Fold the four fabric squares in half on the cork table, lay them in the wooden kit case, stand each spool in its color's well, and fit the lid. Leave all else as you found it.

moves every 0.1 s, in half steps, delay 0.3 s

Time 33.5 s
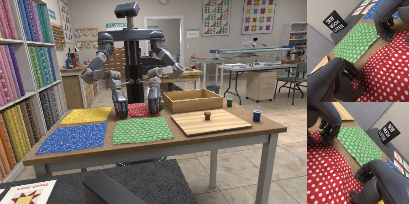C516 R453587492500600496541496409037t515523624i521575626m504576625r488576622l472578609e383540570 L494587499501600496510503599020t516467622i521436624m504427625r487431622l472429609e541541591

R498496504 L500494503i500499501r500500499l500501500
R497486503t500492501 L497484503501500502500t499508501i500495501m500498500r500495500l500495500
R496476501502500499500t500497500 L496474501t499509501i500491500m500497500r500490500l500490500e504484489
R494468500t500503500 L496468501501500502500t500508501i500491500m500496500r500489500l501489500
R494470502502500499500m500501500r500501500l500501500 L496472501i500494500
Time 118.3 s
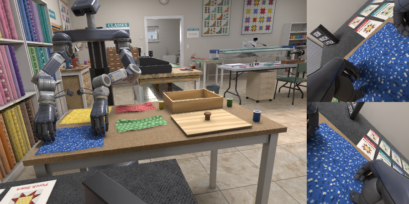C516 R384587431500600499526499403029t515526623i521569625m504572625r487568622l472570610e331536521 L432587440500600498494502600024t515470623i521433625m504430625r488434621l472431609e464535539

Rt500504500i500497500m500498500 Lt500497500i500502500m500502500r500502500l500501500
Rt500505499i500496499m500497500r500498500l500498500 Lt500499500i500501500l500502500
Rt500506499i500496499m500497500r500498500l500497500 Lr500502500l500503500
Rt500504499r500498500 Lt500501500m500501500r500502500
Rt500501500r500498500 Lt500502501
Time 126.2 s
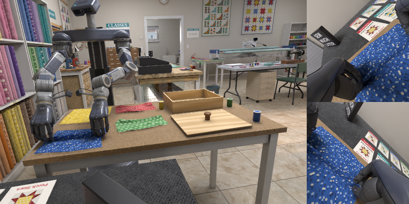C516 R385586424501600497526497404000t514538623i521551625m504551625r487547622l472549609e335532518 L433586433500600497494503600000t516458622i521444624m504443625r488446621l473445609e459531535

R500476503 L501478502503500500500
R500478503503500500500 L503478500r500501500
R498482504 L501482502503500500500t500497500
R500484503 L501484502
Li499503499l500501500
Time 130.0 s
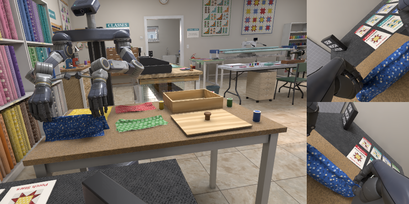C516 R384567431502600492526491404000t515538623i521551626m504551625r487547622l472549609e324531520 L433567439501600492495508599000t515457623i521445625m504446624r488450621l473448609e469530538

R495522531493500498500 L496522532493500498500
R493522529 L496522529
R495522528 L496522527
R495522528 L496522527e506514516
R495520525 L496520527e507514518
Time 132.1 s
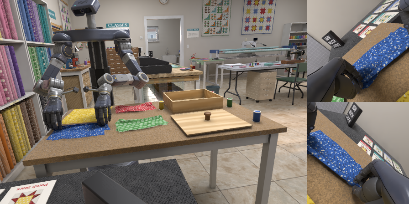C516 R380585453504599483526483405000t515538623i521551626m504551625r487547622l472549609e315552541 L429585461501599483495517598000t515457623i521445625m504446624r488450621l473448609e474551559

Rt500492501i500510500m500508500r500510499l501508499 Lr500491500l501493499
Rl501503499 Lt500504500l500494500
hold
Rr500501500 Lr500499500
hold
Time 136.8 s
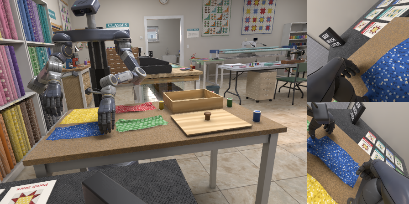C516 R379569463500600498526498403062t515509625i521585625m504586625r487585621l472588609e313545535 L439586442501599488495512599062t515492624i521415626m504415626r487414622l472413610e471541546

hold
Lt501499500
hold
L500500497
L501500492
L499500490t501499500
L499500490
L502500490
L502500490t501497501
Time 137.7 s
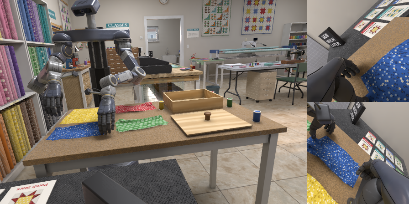C516 R379569463500600498526498403062t515509625i521585625m504586625r487585621l472588609e313545535 L439586441501599488495512599063t515493624i521415626m504415626r487414622l472413610e471540545

L502500490t501496501
L501500489e495486488
L501500489t500493500
L499500490
L501500492
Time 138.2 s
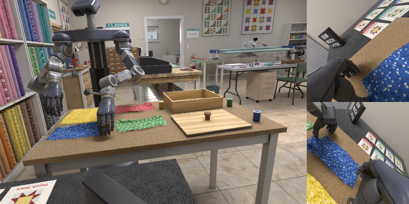C516 R379569463500600498526498403062t515509625i521585625m504586625r487585621l472588609e313545535 L439586438500599489495511599065t515495625i521415626m504415626r487414622l472413610e469538543

L501500489t500495500
L501500489
L501500492
L501500492
L502500490
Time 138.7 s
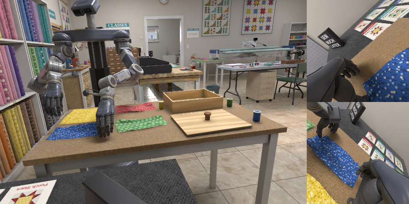C516 R379569463500600498526498403062t515509625i521585625m504586625r487585621l472588609e313545535 L439586435500599489495511599061t515491625i521415626m504415626r487414622l472413610e467535541

L501500489
L502500490
L501500492t500498499
L501500492
L502500490
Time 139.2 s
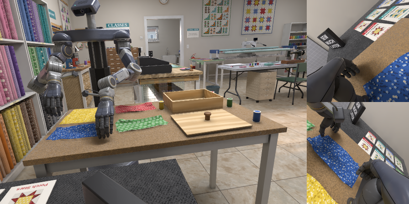C516 R379569463500600498526498403062t515509625i521585625m504586625r487585621l472588609e313545535 L439586432500599489494511599060t515491625i521415626m504415626r487414622l472413610e465533538

L501498492
L499498496t500499500
hold
Lt500500501
Lt500501501
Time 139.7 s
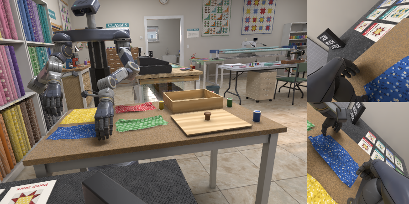C516 R379569463500600498526498403062t515509625i521585625m504586625r487585621l472588609e313545535 L440586429500599489495511599060t515490624i521415626m504415626r487414622l472413610e462531536

Ri500499500m500499500l500499500
L501490504
Rt500501500m500500501 L501482504i500501500m500501500r500501500
Rm500499500 L500474503
Rm500499500r500499500l500499500 L501472504l500501500
Rt500505500i500497500m500498500 L500470506t500496500m500501500r500501500l500503500
Rt500500499i499500500m501500500 L500472506t500499500i500501500l500501500
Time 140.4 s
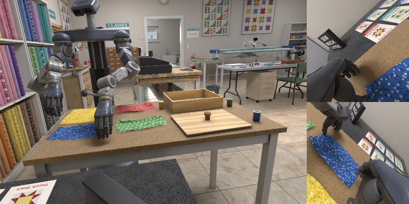C516 R379569463500600498526498403061t515509625i521585625m504585625r487585621l472587609e313545535 L440584429501599488495512599060t515490625i521415626m504415626r487414622l472413610e463531536

Rt500504500i500497500m500498500 L498476507t500497500m500502500
Rt500499500i500501500m500499500 L499480508t500501500m500501500
R498498504i501500500 L498486513
R498498507r500499500 L497488518503500500500r500501500
R499500511500498500500 L495490528
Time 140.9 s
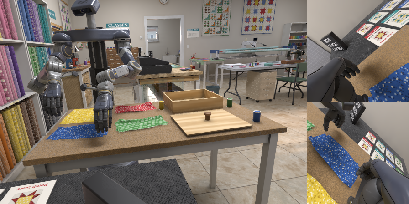C516 R379569463500600498526498403057t515511624i521583625m504584625r487584622l472586609e313545535 L440578430501599488494512599057t515489625i521416626m504416626r487415622l472415610e465530536

R499500517 L493490538503502500500e521510516
R498500523i499500500 L489492549503502500500e525516521
R498500525l500499500 L487492558503502500500i500499500l500501500e523522525
R496502529 L483494567503502500500i500501500e523528530
R494502534500498500500 L483494572506500500500
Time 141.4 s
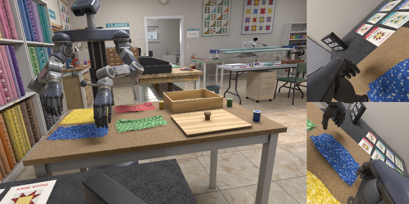C516 R378569465500600499527498404057t515511624i522583625m504583625r487584622l472586609e312546536 L438574435501599490495510599057t515489625i521416626m504417626r487416622l472414610e469532539

R495504538i500499500 L481494579506500500500
R495502538t500501500r500499500 L480492582i500499500m500501500r500501500
R495502541 L479494586503502500500t500496499i500501499m500502499
R495504544 L479496586506502500500t500501500i500499500m500501500e513526537
R494504542500498500500 L479496586t500501500i500501500e511522535
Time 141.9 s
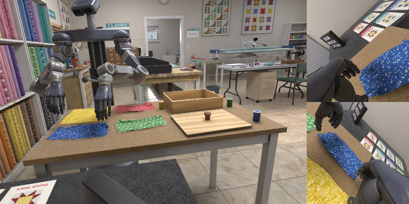C516 R377569473500600498528498404057t515511624i521583625m504583625r487584622l472585609e311550541 L434573454500600493496507600057t515489625i521417626m504417626r487416622l472415610e476540548

R494504542m500499500 L480498585504502499500t500501500e506524535
R495504541 L481498579506502500500e502524533
R495506538501498502500e494510524 L483498572506502500500e499520530
R493506535e494508524 L485498565e498518525
R494506534 L487500558504500499500
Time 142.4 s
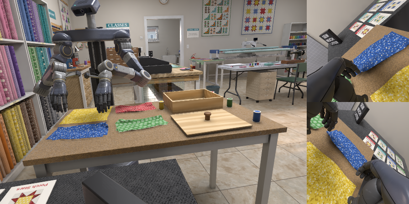C516 R376571484501600498528498404056t515512624i521582625m504583625r487583622l472585609e310555550 L428571477500600495497505600056t515489625i521418626m504418626r487417622l472415610e479548560

R496506529 L489502549
R496508527 L491502542
R497510524 L493506538
R497512524 L493512535
R497514521 L493516532
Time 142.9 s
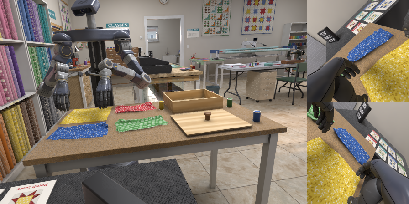C516 R375572493500600499529499404055t515512624i521582625m504582625r487583622l472585609e309558558 L424571494500600498497502600055t515488624i521418626m504418626r487417622l472415610e478554567

R497516521 L493516529
R498518520 L495518525e499510524
R497518518 L495520525
R497516515 L497522524
R499516517 L496522519
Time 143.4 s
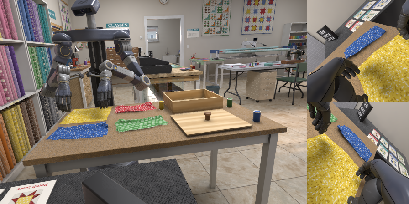C516 R374576499500600499529499404055t515512624i521582625m504582625r487583622l472585609e310562567 L422575502500600498497502600055t515488624i521418626m504418626r487417622l472415610e476558575

R497514515 L496520517
R498514513 L497518515
R500514513 L499516514500502500500
R499512511 L499514511
R498506507
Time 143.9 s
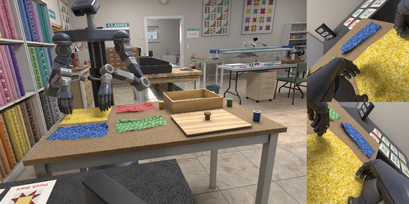C516 R373581503500600499529499404055t515512624i521582625m504582625r487583622l472585609e310563574 L421580508500600498497502600055t515488624i521418626m504418626r487417622l472415610e475561583

L500502503
R500500503
hold
hold
R500504500 L497504500
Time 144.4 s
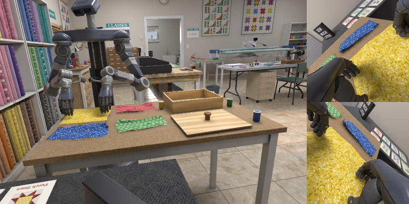C516 R373583505500600499529499404055t515512624i521582625m504582625r487583622l472585609e308562576 L421583510500600499498501600055t515488624i521418626m504418626r487417622l472415610e474563587

R502510499 L496510498
R502512499 L496514498
R500512500 L499514498
R501510502 L500512500
R501508502 L500508503
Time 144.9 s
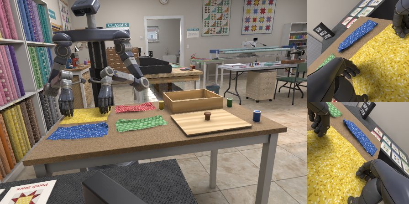C516 R373585505500600499529499404055t515512624i521582625m504582625r487583622l472585609e308562576 L420585509500600499498501600055t515488624i521418626m504418626r487417622l472415610e474563587

R500504503
hold
hold
R500502500r500497500l500497500 L500504500r500503500l500503500
R502502499t500505500i500498500m500499500r500494500l500494500 L502504499t500495500i500502500m500502500r500506500l500506500
R500502497t500510500i500495500m500497500 L502504499t500490499i500504499m500503499
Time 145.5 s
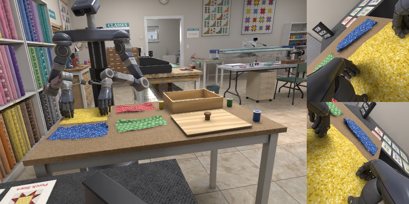C516 R373587505500600499529499404055t515512624i521582625m504582625r487583622l472585609e307562577 L420587509500600498498502600055t515488624i521418626m504418626r487417622l472415610e474563588

R500502497 L500504497
Rt500510499r500498500l500498500 L502504496t501490500i500503500m500503500r500502500l500502500
R500504494t501510499i500497500m500497500r500497500l500497500 L503502495t501491499i500503500m500503500r500503500l500503500
Rt501510499i500497500r500497500l500496500 L503502495t501491499i500503500
R500502494497500500500i500497499m500497499r500497500 Lt500492499i500503500m500503500r500503500l500503500
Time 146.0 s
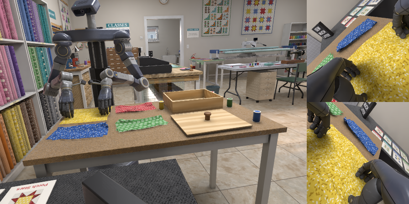C516 R373587504500600499529499404049t515515625i521578625m504579625r487577622l472579609e308562576 L420587509500600499498501600048t515485624i521422625m504421625r487423622l472421610e474563587

R500502494t501510499i500497500m500497500r500497500l500498500 L502502496t500493500i500503500m500503500r500503500l500503500
R500502494t500509499i500497500m500497500r500497500l500498500 L502502496t500494500i500503500m500503500r500503500
Rt500509499l500498500 L502502496t500494500i500503500m500503500r500503500l501503500
R502502496t500508499i500497500m500497500r500497500l500497500 Lt500493499i500503500m500503500r500503500l501503500
R502502496t500507499i500497500m500497500r500497500l500497500 L502502496t500493499i500503500r500503500l500503500
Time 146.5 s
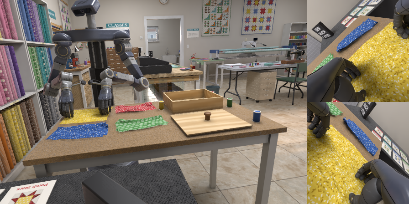C516 R373587503500600499529499404040t515520624i521574625m504575625r487572622l472575609e308563576 L420587508500600499498501600037t515478624i521426625m504425625r487427622l472426610e474563587

R502502496t500507499i500497499m500497499r500497500l501497500 L502502496t500492499i500503500m500502500r500503500l500503500
R499502496t501507499i500497499m500497499r500497500l501497500 L502502496i500503500m500502500
R499502496499500498500 L502502496t500495499m500503500r500502500l500503500
Rm500498500l500498500 L502502496t500495499i500502500m500503500r500503500
R500502497t500503500r500499500 Lt500495499i500502500l500503500
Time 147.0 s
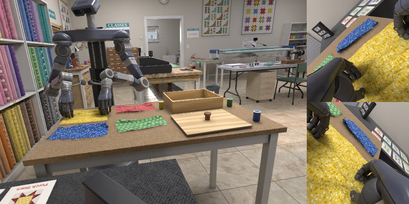C516 R374587502500600498529498404029t515526624i521569625m504571625r487568622l472570609e309563576 L420587507500600499498501600027t515472623i521431625m504429625r487432622l472430610e474563586

R502502496t500497501i500500501m500499501r500501500l499500500 L503502497i500502500m500502500r500502500
R500502494t500500501i500502501m500501501r500499500l500499500 L503502497t500496500m500502500r500502500
Rt500506499i500499500m500499500 L503502497499500498500i500502500m500502500l500502500
R500502497t499505500i500496500m500495500r500497500l500497500 L503502497t500497500m500502500r500502500
Rt499501500l500498500 L503502497t500496499i500502500m500502500r500502500l500503500
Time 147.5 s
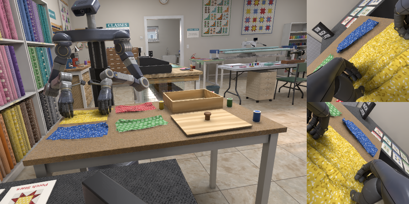C516 R374587501501600498529498404028t515526624i521568625m504569625r487567622l472568609e309563575 L421587506500600498498502600019t515468623i521435625m504433625r487435622l472434610e474562585

R500502494497500500500i501497500m500496500r500497500l500497500 L502502496m500502500r500502500
Rt500502499i500501500m500501500r500496500l500497500 L502502496t500496499i500502500m500502500r500502500
R499504496t500508499i500499500m499500500l500497500 L502502496l500501500
R499504496t499502499i500498500m500497500r500499500 L503500497t500497500i500501500m500501500r500502500l500501500
Ri500496500m500496500 L503500497m500501500l500502500
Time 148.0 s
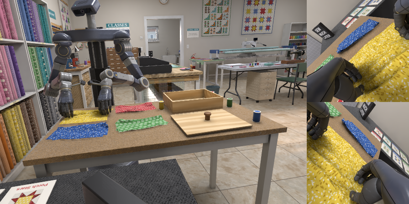C516 R374587501501600498529498404025t515524625i521565625m504564625r487563622l472565609e310563575 L421587505500600498499502600014t516465623i521437625m504436625r487438622l472437610e474562585

R500504497t499504499i500501500m500501500r500499500l500499500 Li500501500
Rt500509499i500500499m500501500 Lt500498500i500501500m500502500r500502500l500502500
Rt500513498i500498499m500500499 Lt500497499i500501500
Rt500513498
R500502497 Li500502500m500501500r500501500l500501500
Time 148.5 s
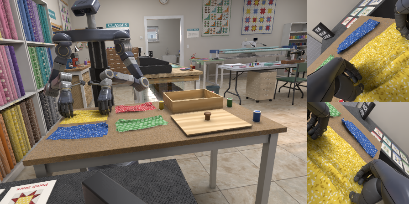C516 R374587500501600498529498404026t516522624i521563625m504563625r487560622l472562609e310563575 L421587504500600498498502600008t516462623i521440624m504438624r487441622l472439610e474562584

Rt499498501i500501501m500501501
Rt500501500m500500501r500499500l500499500
Rt499498501i500502501m500501501r500501500l500501500 Lt500499500m500501500r500501500l500501500
Rr500499500l500499500
R498498501t500498501r500499500 L500498503t500501501i500500499r500499500l501500500
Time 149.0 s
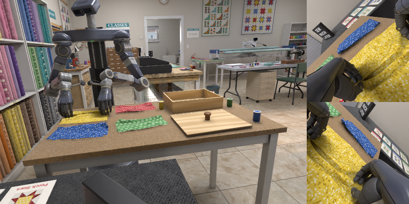C516 R374587500501600497529497404015t516532623i521562625m504563625r487560622l472562609e310563575 L421587504500600498498502600004t516460622i521441625m504440624r487443622l472441610e474562584

R498496501r500502500l500502500 L500494503t499504501i500499500m500499500r500497500l500497500
R500492503t500493500i500506500m500505500r500510500l500508500 L500490500498500501500t499514502i500491501m500491501r500488500l499489500
R500488503t500497500i500504500m500503500r500507500l500507500 L500488500t499512502i500492501m500493501r500494500l500494500
R501486502t500492500i500508500m500508500r500510500l501510500 L500488503t500512502i500491501m500491501r500490500l501492500
R501488502t500491500i500508500m500509500r500510500l501510500 L500490503t500512500i500490500m500490500r500490500l501489500
R500492503i500507500r500508500 L500492500t500509500r500490500
R500494503 L500494500
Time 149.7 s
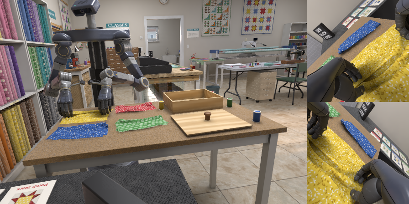C516 R374586500501600497529497404025t515527624i521567625m504566625r487566622l472567609e310563574 L421586504500600497498503600020t515470624i521435625m504434625r487435622l472434610e474562584

L500494503
R501496502
hold
R500498503
hold
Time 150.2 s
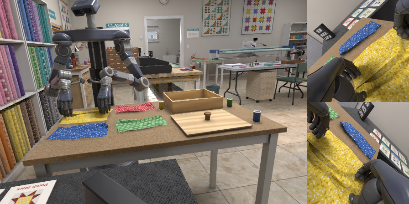C516 R374584500501600497529497404042t515518624i521575625m504575625r487576622l473577610e310563573 L421584504500600498498502600041t515481624i521425625m504425625r487424622l473423610e474562583

hold
Lt500501500i500499500l500499499
L500498500497500500500t500503500i500497500m500497500r500497500l500497499
R498502501 L500498497t500504500i500496500m500496500r500496500l500496500
R498504501 L502500496494500500500t500506500i500494500m500494500r500494500l500493500e504498502
R500504503 L502502496492500499500t500504500i500497500m500497500r500497500l500497500
R501504502501500502500 L500502497492500499500t500508500i500493500m500493500r500493500l501495500
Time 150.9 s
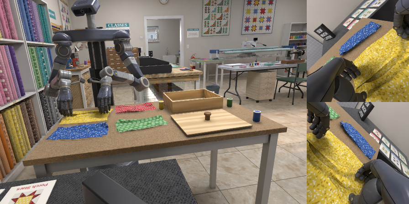C516 R374583500501600497529497404042t515518624i521575625m504575625r487576622l473577610e311563573 L421583504500600497498503600044t515482624i521424625m504424625r487423622l473422609e474562583

R501504502 L500502500493500501500t500503500i500497500m500497500r500497500l500497500
R500504503 L500504500t500506500i500494500m500494500r500494499l500496500
L501504502497500500500
R500502503 L501504502r500497500
R501502502 L500504503
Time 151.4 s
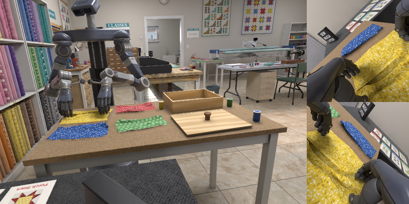C516 R374584500500600498529498404042t515518624i521575625m504575625r487576622l473577610e311563573 L421584503500600491498509600059t515490624i521416625m504416625r487416622l473414609e475562585

L498508501l500499500
L500508500
R500500503 L501504502l500499500
Ll500499500
L500502506
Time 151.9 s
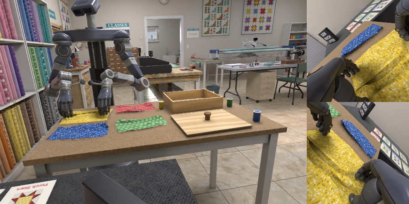C516 R374585500500600498529498404042t515518624i521575625m504575625r487576622l473577610e311563574 L421586502500599489498511599067t515495625i521412625m504412625r487411622l472411609e474563587

L498502510
L498502513
L499502514t501503500
L497502515t501505500
L497502515t501506500
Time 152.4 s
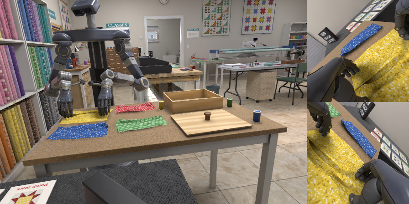C516 R374585500500600498529498404042t515518624i521575625m504575625r487576622l473577610e310563574 L421586503500599489498511599065t515492625i521412625m504412625r487411622l472410609e474563588

L498502513t501507500
L498502513
L498502513t501507499
L497502515t501507499
L497502515t501507499
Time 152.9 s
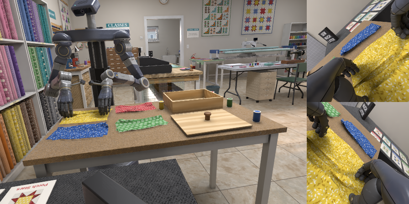C516 R374585500500600498529498404042t515518624i521575625m504575625r487576622l473577610e310563574 L421586506500599489498511599065t515492625i521412625m504412625r487411622l472410609e474563590

L498500513
L498500513
L498500513
L498500513t500503500
L499500511t500502500
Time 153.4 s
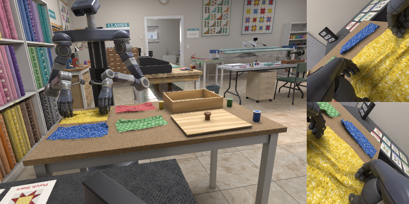C516 R374585500500600498529498404042t515518624i521575625m504575625r487576622l473577610e310563574 L420586509500599490498510599069t515496624i521412625m504412625r487411622l472410609e474563592

L500500513
L499500511t500501500
L499500508
Lt500501501
hold
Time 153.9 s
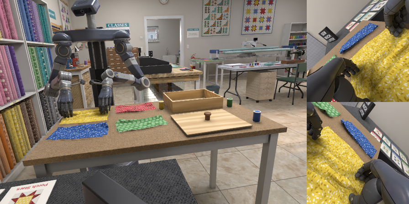C516 R374585500500600498529498404042t515518624i521575625m504575625r487576622l473577610e310563574 L420586512500599489498511599070t515497624i521412625m504412625r487411622l472410609e476563593

Lt500501500
Rt500501500i500499500m500499500r500499500 Li500502500m500502500r500501500l500501500
L500498500502500499500t500498500r500503500
Rt500502500i500498500m500498500r500498500 L500490497504500499500t500499500i500502500m500501500r500507500l500505500
Rt500503500m500499500l500499500 L500486497508500501500t500493500i500504500m500502500r500507500l500503499
Rt500501500m500499500l500501500 L500484497510500502500t500496500i500505500m500505500r500503500l499498499
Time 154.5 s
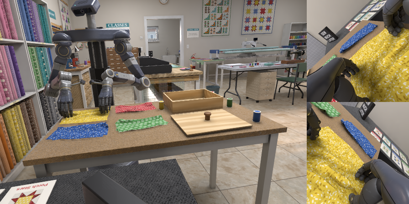C516 R374585500500600498529498404042t515518624i521575625m504575625r487576622l473577610e310563574 L420586512500599490498510599068t515495625i521412625m504412625r487411622l472410609e476563594

Rt500502500i500499500m500499500r500498500l500497500 L499488496508500501500t500496500i500506500m500505500r500503500l499497498
Rt499500500r500499500l500501500 L500492494507500499500t500496500i500505500m500505500r500503500l499501499
Rt500502500i500498500r500499500l500497500 L502496493m500504500l500504500
Rt499500500i500499500m500499500r500499500l500501500 L500500494t499496500i500502500m500504500r500502500l500505500
R500502503t500502500i500499500l500498500 L499502493t499500500i500500501m500501500
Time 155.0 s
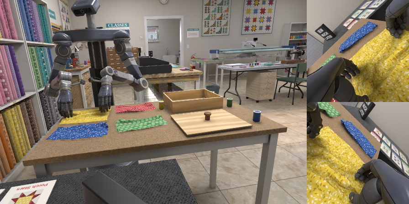C516 R374585500500600498529498404038t515521624i521573625m504574625r487574622l473577610e310563574 L420583512500600496498504600058t515491625i521418625m504417625r487418622l473416610e472564590

R500506503t500500501l500501500 L499502493t500496500i500503500m500501500r500501500
R498508501t500501500m500499500l500498500 L499502493t500497500i500501500m500501500
R498508501 L499504496t500496500i500503500m500502500
L500502497t500499500i500499500m500501500
R501504502 L500500500i500499500
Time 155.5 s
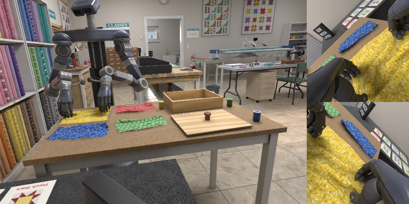C516 R374586500500600498529498404034t515522624i521571625m504572625r487572622l473575610e310563574 L420583509500600499498501600049t515486625i521422626m504422625r487422622l472421609e471564586

Li500499500
hold
Rt501501500i500498500m500499500r500499500
Rt501503500r500494500l500494500
R500504500500500500500t501508499i500496499m500498499
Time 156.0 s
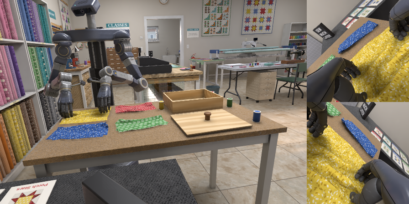C516 R374587500500600498529498404034t514522624i521571625m504571625r487572622l473574610e310563574 L420584508500600499498501600045t515483625i521423626m504423625r487422622l472421609e471564586

Rt501509498i500496499m500498499
Rr500498500l500498500 L500500500
R500502497t501508499m500498500
Rt501505499r500499500l500499500
Rt500504500i500499500r500499500l500499500
Rt500505499i500498500m500499500r500498500l500498500
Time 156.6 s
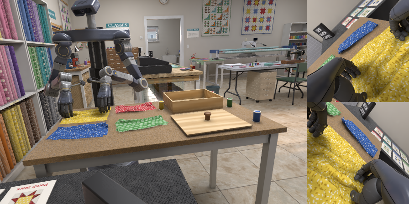C516 R374587500500600499529499404026t515527623i521566624m504569624r487566622l473568610e310563574 L420584508500600499498501600045t515483625i521423626m504423625r487422622l472421609e471564586

R500500500m500498500
Ri500498500r500498500l500498500
R500500500t500503500m500498500
R500500500i500498500r500498500l500498500
Rt500502500m500498500
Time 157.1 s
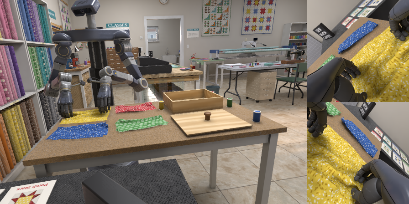C516 R374587499500600498529498404019t515532623i521564624m504567624r487564622l472566610e310563574 L420584508500600499498501600045t515483625i521423626m504423625r487422622l472421609e471564586

Rt500503500i500498500r500498500l500498500
R500500500499500498500t500503499i500498500m500498500
Rt500504499r500498500l500498500
Ri500498500m500498500
R500500500l500498500
Rt500502500r500499500
